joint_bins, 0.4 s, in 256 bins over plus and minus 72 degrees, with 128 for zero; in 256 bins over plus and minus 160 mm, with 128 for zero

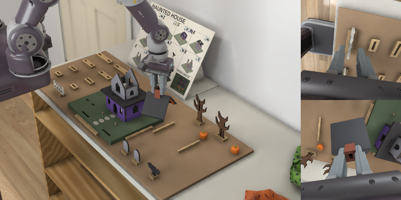R joints 21 28 41 77 -1 33 -48, 451 -336 205, 0 -1 -100, -47 88 -1, 21. L joints 23 20 69 92 -21 0 -91, 289 284 96, 0 0 -100, 100 1 0, 28. Torso joints 848. Base. Camera -428 -1518 1107, 49 69 -54, 81 -59 -2

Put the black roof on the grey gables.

110 104 125 144 127 139 96 31 128 128 128 128 128 128 128 76 128 128 128 128
